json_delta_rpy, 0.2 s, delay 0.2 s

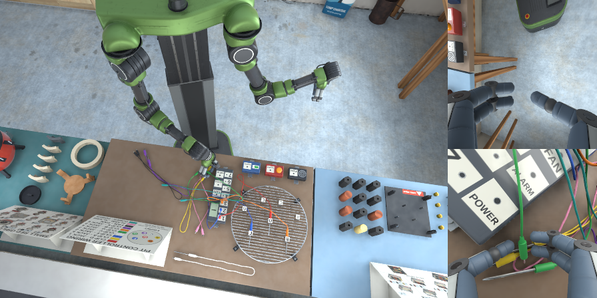R 362 7 861, 40 -9 -91, 54 -78 32, 23, tips 0 -20 130, 12 20 131, -12 19 130. L 98 663 1046, 24 -18 -96, -91 30 -28, 23, tips 0 21 129, 12 -20 131, -12 -19 131. Base. Camera 900 -12 2389, -40 8 -91, 20 98 0

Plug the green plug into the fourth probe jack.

{"right": {"position": {"x": 0.1, "y": -1.0, "z": -0.1}, "rotation": {"roll": -0.5, "pitch": 0.1, "yaw": 0.0}, "grip": 0.07, "thumb": {"thumb_x": 0.0, "thumb_y": 3.2, "thumb_z": 0.0}, "index": {"index_x": 0.0, "index_y": -3.0, "index_z": 0.1}, "middle": {"middle_x": 0.0, "middle_y": -3.0, "middle_z": 0.0}}}
